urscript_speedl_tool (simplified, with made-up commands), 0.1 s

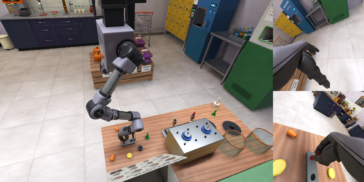R -71 970 570, 0 100 0, -97 0 23, 3, tips 15 36 124, 21 54 125, 5 54 124, -11 40 61, -27 38 54. L 73 745 1313, 0 100 0, -65 0 -76, 96, tips 15 12 123, 26 -105 124, 5 -106 125, -16 -106 122, -40 -102 103. Base. Camera 1038, 2 64 77, 100 -3 0

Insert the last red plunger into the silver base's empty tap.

right: speedl(in_tool([0.000, 0.000, -0.100, 0.00, 0.00, 0.00]), a=5)
right: rq_move(255)
right: set_thumb([0.000, 0.000, 0.000])
right: set_index([0.000, 0.000, 0.000])
right: set_middle([0.000, 0.000, 0.000])
right: set_ring([0.000, 0.000, 0.000])
right: set_little([0.000, 0.000, 0.000])
left: speedl(in_tool([0.000, 0.000, 0.000, 0.00, 0.00, 0.00]), a=5)
left: rq_move(0)
left: set_thumb([0.000, 0.000, 0.000])
left: set_index([0.000, 0.000, 0.000])
left: set_middle([0.000, 0.000, 0.000])
left: set_ring([0.000, 0.000, 0.000])
left: set_little([0.000, 0.000, 0.000])
set_base([0.000, 0.000, 0.00])
